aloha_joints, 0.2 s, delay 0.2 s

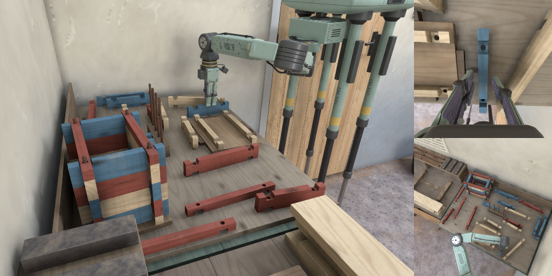R joints -41 105 83 121 -107 -88 -72, 601 -151 886, 0 0 -100, -15 -99 0, 38. Torso joints 616. Base. Camera 1238 874 1340, -46 -75 -47, -85 52 1
[-0.712, 1.837, 1.445, 2.117, -1.860, -1.535, -1.263, 0.31, 0.616, 0.000, 0.000, 0.000]

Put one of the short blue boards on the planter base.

[-0.709, 1.821, 1.495, 2.132, -1.819, -1.498, -1.270, 0.08, 0.617, 0.000, 0.000, 0.000]
